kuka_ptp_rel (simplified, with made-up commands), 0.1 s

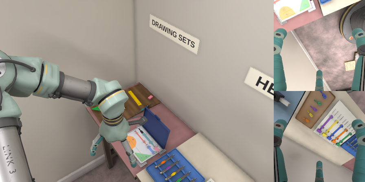R joints 98 12 -90 91 -119 112 133, 482 7 895, 0 0 -100, 0 100 0, 142, tips 0 -82 147, 71 41 147, -71 41 147. L joints -12 128 -11 119 -80 61 -86, 343 453 884, 0 0 -100, 0 -100 0, 142, tips 0 82 147, 71 -41 147, -71 -41 147. Torso joints 245. Base. Camera 125 106 1505, 50 55 -67, 73 -68 -2

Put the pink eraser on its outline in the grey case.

L: PTP_REL {A1 -0.01, A2 0.03, A3 0.03, A4 0.03, A5 0.00, A6 0.00, A7 0.05}
SET_base({forward -0.1, left 12.9, turn_left -0.77})
